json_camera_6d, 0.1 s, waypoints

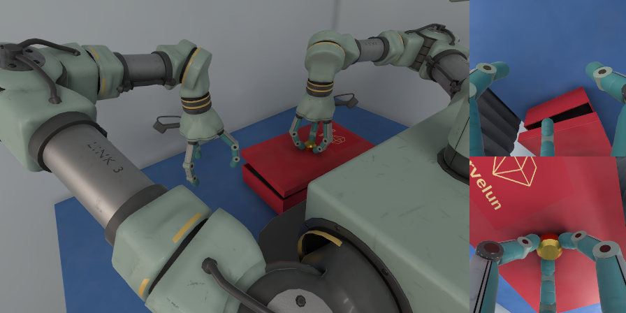R 201 -34 745, 3 79 62, -42 57 -71, 25, tips 0 -19 146, 19 12 146, -17 10 146. L -62 20 662, 10 81 58, -53 -45 72, 100, tips 0 58 147, 50 -29 147, -50 -29 147. Base. Camera 539, -9 -80 -59
{"right": {"position": [0.201, -0.034, 0.745], "rotation": [0.907, 0.240, -0.346, -0.420, 0.568, -0.707], "gripper": 0.025, "thumb": [0.000, -0.019, 0.146], "index": [0.019, 0.012, 0.146], "middle": [-0.017, 0.010, 0.146]}, "left": {"position": [-0.062, 0.020, 0.662], "rotation": [-0.841, 0.380, -0.384, -0.531, -0.450, 0.718], "gripper": 0.100, "thumb": [0.000, 0.058, 0.147], "index": [0.050, -0.029, 0.147], "middle": [-0.050, -0.029, 0.147]}, "base": [0.000, 0.000, 0.000]}

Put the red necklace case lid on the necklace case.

{"right": {"position": [0.200, -0.031, 0.749], "rotation": [0.913, 0.227, -0.340, -0.408, 0.573, -0.711], "gripper": 0.010, "thumb": [0.000, 0.002, 0.135], "index": [-0.007, -0.003, 0.129], "middle": [0.008, -0.002, 0.131]}, "left": {"position": [-0.062, 0.021, 0.662], "rotation": [-0.836, 0.382, -0.393, -0.539, -0.447, 0.714], "gripper": 0.100, "thumb": [0.000, 0.058, 0.147], "index": [0.051, -0.029, 0.147], "middle": [-0.049, -0.030, 0.147]}, "base": [0.000, -0.001, -0.001]}
